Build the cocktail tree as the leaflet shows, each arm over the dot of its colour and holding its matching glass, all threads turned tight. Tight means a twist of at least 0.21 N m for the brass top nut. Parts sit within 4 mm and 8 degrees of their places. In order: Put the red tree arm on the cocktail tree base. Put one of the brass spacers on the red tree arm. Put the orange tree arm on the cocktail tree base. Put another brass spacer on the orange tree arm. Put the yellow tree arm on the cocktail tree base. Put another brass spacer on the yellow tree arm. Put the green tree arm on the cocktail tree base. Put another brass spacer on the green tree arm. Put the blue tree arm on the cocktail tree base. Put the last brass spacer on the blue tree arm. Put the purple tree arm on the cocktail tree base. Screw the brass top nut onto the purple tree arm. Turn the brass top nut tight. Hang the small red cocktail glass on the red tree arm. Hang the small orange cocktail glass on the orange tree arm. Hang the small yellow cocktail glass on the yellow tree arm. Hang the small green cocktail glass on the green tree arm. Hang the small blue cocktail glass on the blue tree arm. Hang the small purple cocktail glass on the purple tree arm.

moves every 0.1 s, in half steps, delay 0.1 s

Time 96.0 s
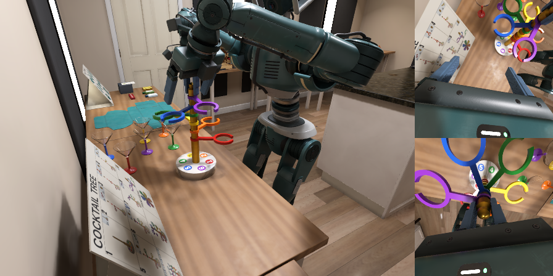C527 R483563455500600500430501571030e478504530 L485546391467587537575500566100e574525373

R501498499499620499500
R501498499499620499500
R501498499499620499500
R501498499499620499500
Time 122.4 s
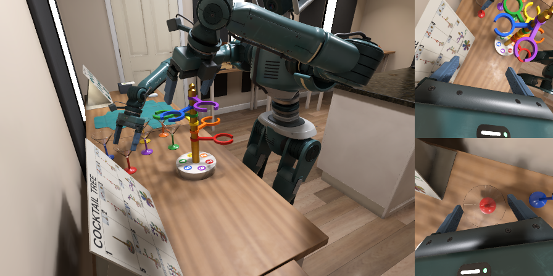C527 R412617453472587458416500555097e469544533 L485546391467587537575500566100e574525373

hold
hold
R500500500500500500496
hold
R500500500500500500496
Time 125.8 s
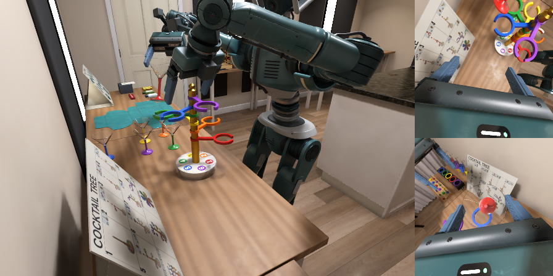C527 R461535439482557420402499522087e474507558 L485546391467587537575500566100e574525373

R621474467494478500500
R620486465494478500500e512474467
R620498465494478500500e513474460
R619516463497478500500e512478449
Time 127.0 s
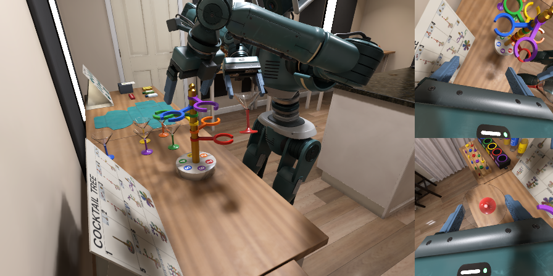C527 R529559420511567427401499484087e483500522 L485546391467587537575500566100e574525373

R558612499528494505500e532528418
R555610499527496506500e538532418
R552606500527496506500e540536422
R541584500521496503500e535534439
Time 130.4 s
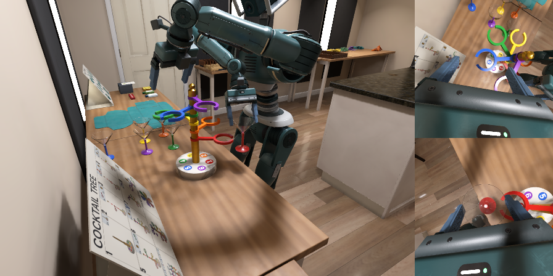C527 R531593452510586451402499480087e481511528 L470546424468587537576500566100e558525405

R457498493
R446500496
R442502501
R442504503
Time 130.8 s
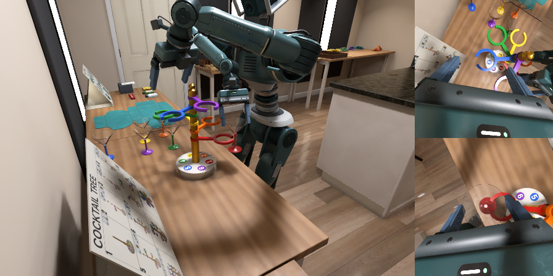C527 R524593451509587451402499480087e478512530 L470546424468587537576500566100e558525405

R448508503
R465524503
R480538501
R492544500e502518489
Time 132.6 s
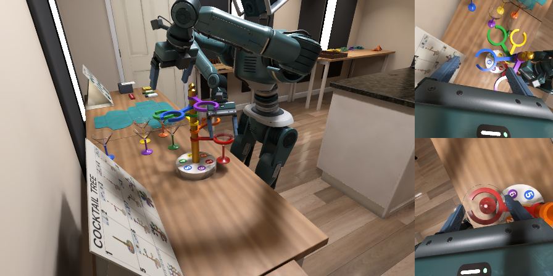C527 R512607452509587451402499479087e473520532 L470546424468587537576500566100e558525405

hold
R499502499500500500514
hold
hold
hold
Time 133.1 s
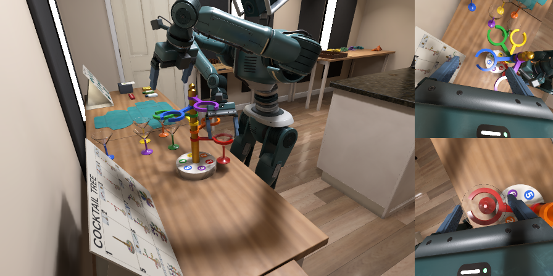C527 R512607452509587451402499479100e473520532 L470547424468587537576500566100e558525405

R501494501
R500476503
R499454507501500501500
R499440518
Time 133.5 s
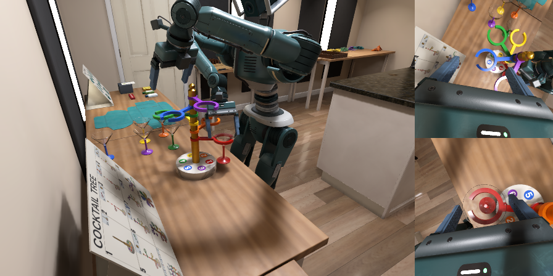C527 R512606452509587451402499479101e472519533 L470546424468587537576500566100e558525405

R497436533503500500500
R488444557504502501500e485448554
R477450577506502500500e478452570
R458456589506500500500e471460590
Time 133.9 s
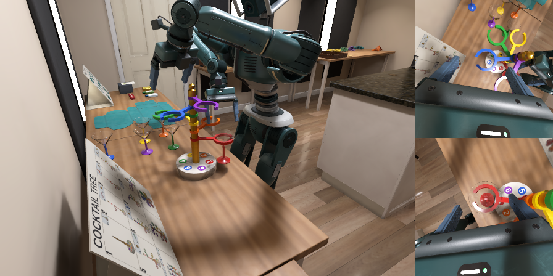C527 R511592459508588453402498480101e470510541 L470546424468587537576500566100e558525405

R441458593507500501500
R427466590507500501500
R418476588507500501500
R411490587508500500500
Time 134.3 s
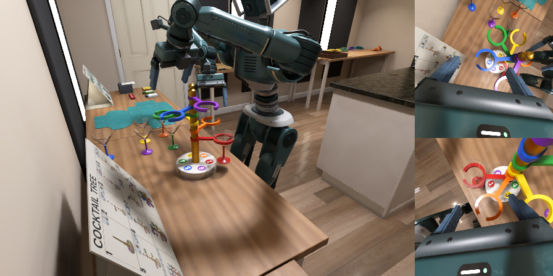C527 R500583478508590456402499480101e464503562 L470546424467587537576500566100e558525405

R408502584510500501500
R408516581510500501500e488526595
R409526580507500501500e495528591
R411534578507500501500e499532581
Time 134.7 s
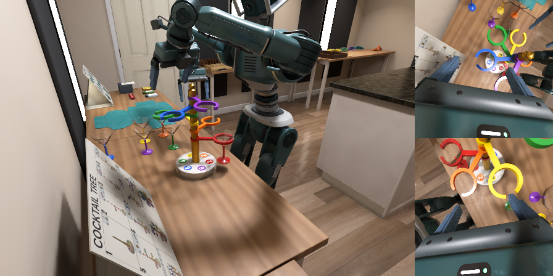C527 R481583496507592462402499480101e459508585 L470546424468587537576500566100e558525405

R412538577509500503500
R412542577509500503500
R414544575509500503500
R414546575507500501500
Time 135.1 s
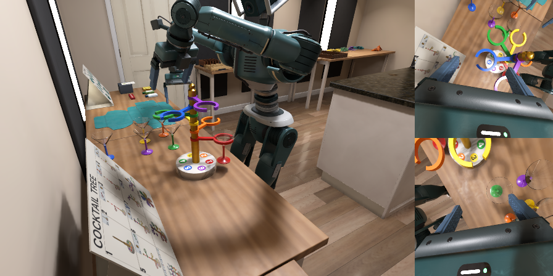C527 R462591512507594466402500480101e459516602 L470546424468587537576500566100e558525405

R415546574507500501500e509526541
R416548575509502503500e508526535
R420544568509500503500e505526527
R437536556e503522517
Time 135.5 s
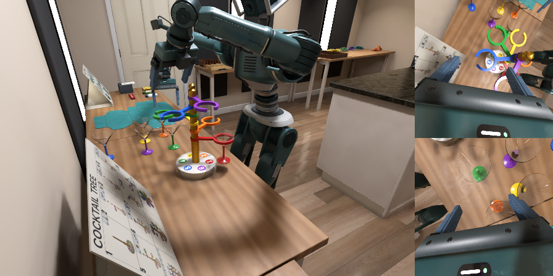C527 R447599526506595471402500480101e461523611 L470546424468587537576500566100e558525405

R455524540504500501500
R475512521
R492504506
hold
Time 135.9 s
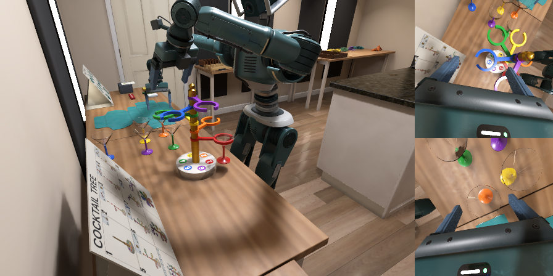C527 R434606537506597475402500480101e461526614 L470546424468587537576500566100e558525405

hold
R500500500
R500502500
R504518501
R507534504
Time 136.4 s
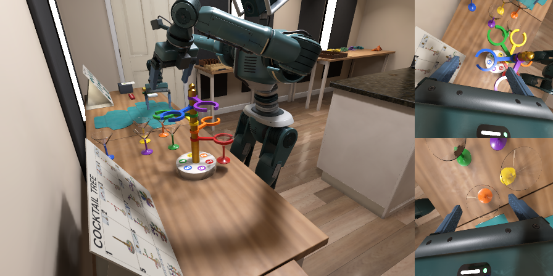C527 R434607537505597475402500480101e461526614 L470546424468587537576500566100e558525405

R507542504
R504540501500500500496e497528503
R503534500e496528499
R500526500
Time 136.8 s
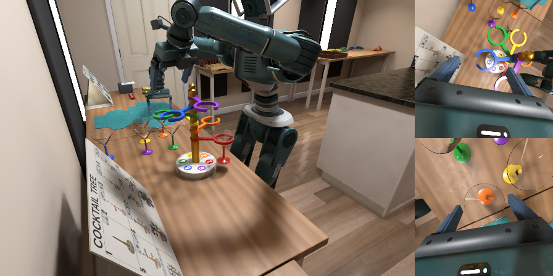C527 R436616538505597475402500480097e460530614 L470546424468587537576500566100e558525405

R500514500
hold
hold
R500498500500500500496
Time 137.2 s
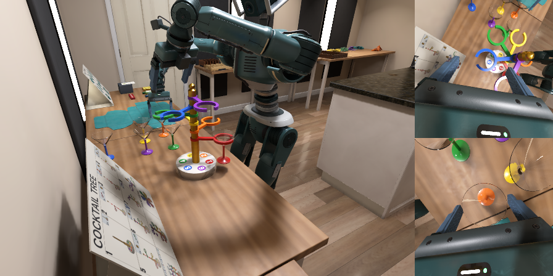C527 R436618538505597475402500480097e460533613 L470546424468587537576500566100e558525405

hold
R500500500500500500496
hold
R500500500500500500496
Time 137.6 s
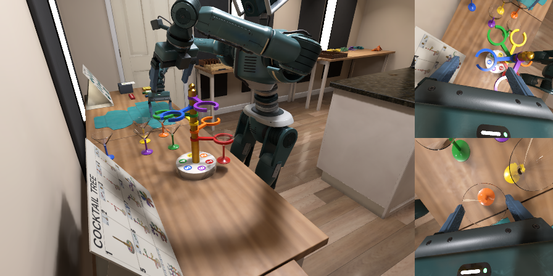C527 R436618538505597475402500480089e460533613 L470546424468587537576500566100e558525405

hold
R500500500500500500496
hold
R500500500500500500496
R500500500500500500505
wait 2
R504478498
R514456494
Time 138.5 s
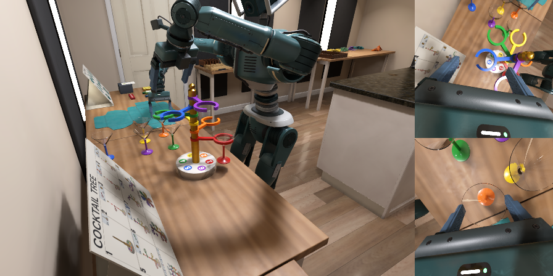C527 R436618538505597475402500480086e460533613 L470546424468587537576500566100e558525405

R535448483499498501500
R557456474500494500500
R579460462500492500500
R595464454500490500500
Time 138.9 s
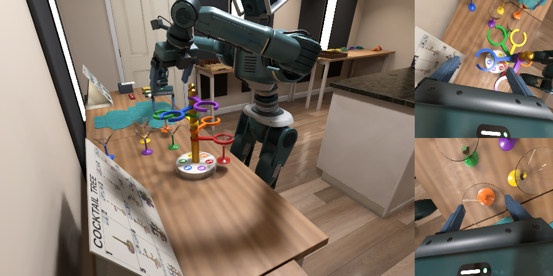C527 R443609535505597475402500478086e461529615 L470546424468587537576500566100e558525405

R603466451500490500500e492468471
R606468451500490497500
R607468452500490497500
R606468451500490500500
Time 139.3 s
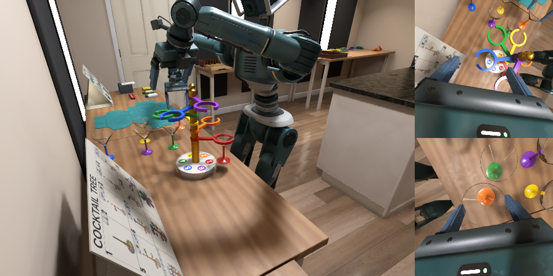C527 R464601525507597475404500471086e459523609 L470546424468587537576500566100e558525405

R606466451500490500500
R606466451499490499500e493464420
R604468452500490497500e497462412
R604468452501490499500e502462404
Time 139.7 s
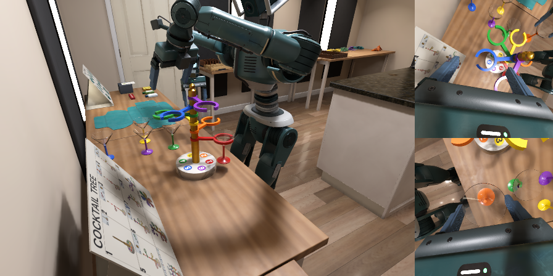C527 R486594515509597476406500465086e457516594 L470546424468587537576500566100e558525405

R602468453500490500500e509466402
R595470454499490499500e518466407
R569476455499492499500e517478423
R539482455e513490442
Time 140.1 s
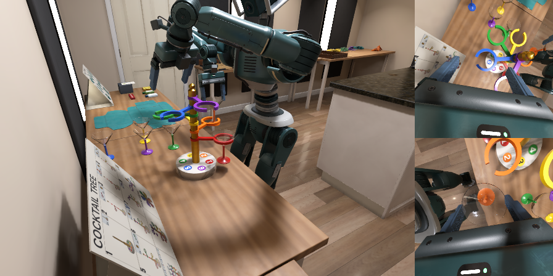C527 R507588505511597477409500458086e459508573 L470547424468587537576500566100e558525405

R510490454499498499500
R489494457
R488498472
hold
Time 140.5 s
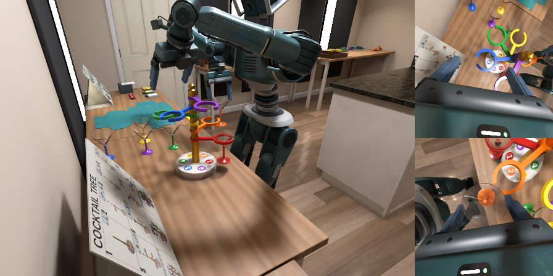C527 R511585495512597477410500456086e461508563 L470546424468587537576500566100e558525405

hold
hold
R487500482501500501500
R475500463
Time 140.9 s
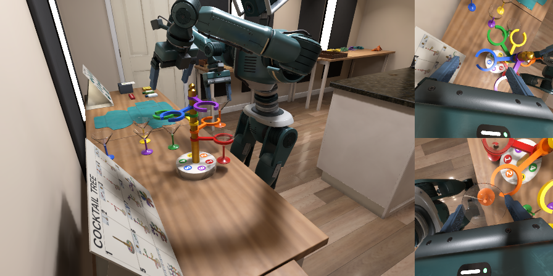C527 R511585494512597476410500456086e461508563 L470546424468587537576500566100e558525405

R470502453
R469502454
R470504456
R473510459
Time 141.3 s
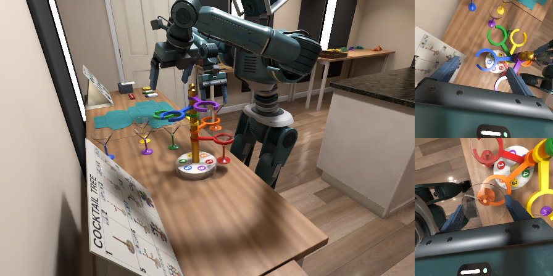C527 R506586486511597478410500456086e461511558 L470547424468587537576500566100e558525405

R481526471
R490538485
R497544494
R499540499e501514487
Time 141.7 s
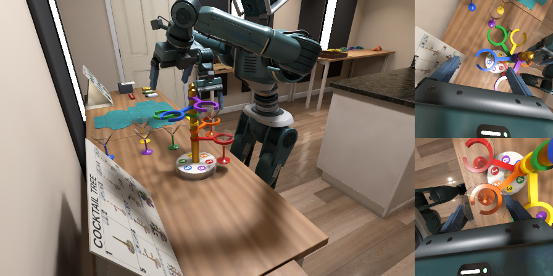C527 R500591479511597478410500456086e461515554 L470546424468587537576500566100e558525405

R500526500
hold
hold
hold
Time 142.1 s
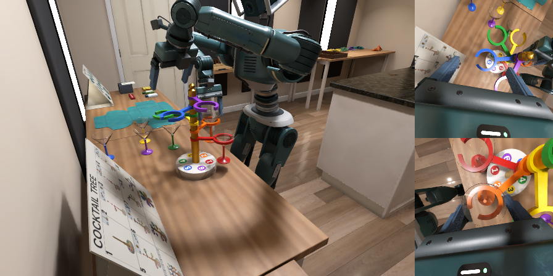C527 R500596479511597477410500456086e461518553 L470546424468587537576500566100e558525405

R499504501
R499508501
R499510501
R499510501
hold
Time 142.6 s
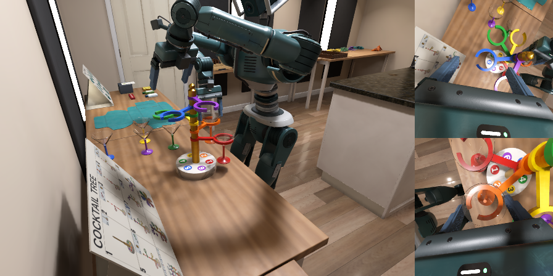C527 R500598479511597477410500456086e461518553 L470546424468587537576500566100e558525405

hold
hold
R501500501500498500515
hold
hold
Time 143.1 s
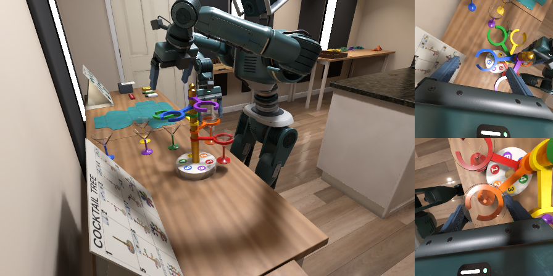C527 R500599479511597477410500456086e461519553 L470546424468587537576500566100e558525405

hold
hold
hold
hold
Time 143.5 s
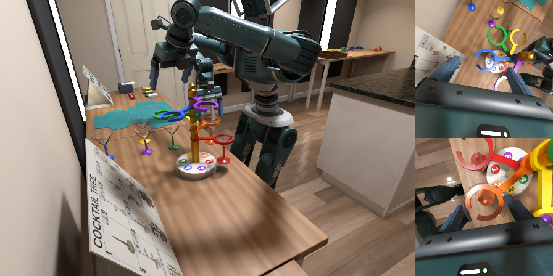C527 R500599479511597477411500455090e461519553 L470546424468587537576500566100e558525405

hold
R499488499
R497464500
R490442505
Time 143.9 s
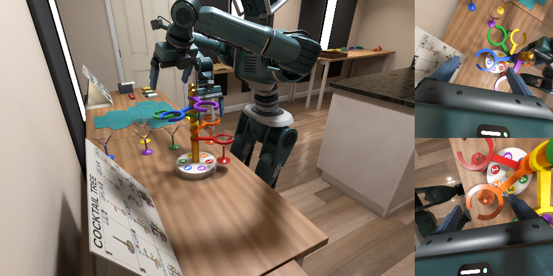C527 R500597479511597477411500455101e461518553 L470546424468587537576500566100e558525405

R479434511
R458440518
R432452529499498499500
R409472541
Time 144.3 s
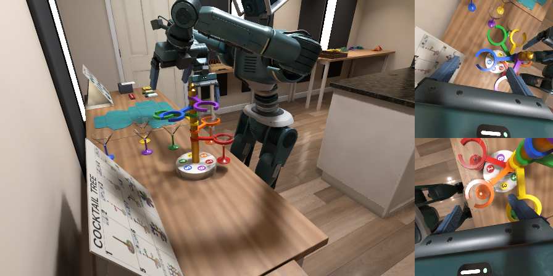C527 R495585481511597477411500455101e460513560 L470546424467587537576500566100e558525405

R394490549e483512580
R390508551500500500500
R389520549
R390532551
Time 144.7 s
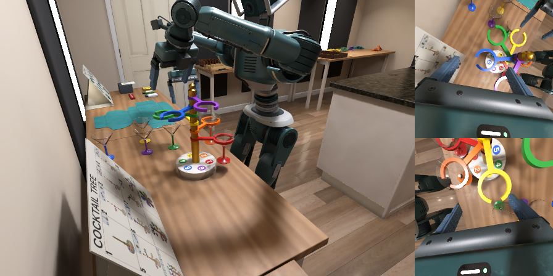C527 R471583492512596476411500454101e456516576 L470546424467587537576500566100e558525405

R391538552
R393540551
R393542551501502501500
R394544549e498526523
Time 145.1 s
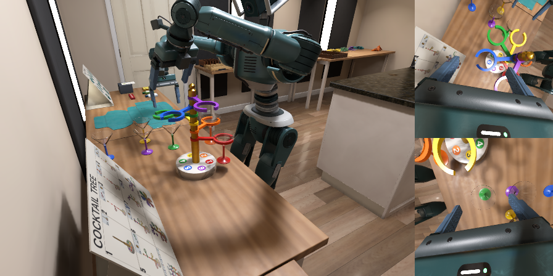C527 R448591503512596477411500454101e454524587 L470546424467587537576500566100e558525405

R394546549
R396546548
R398548547499502501500
R409542541
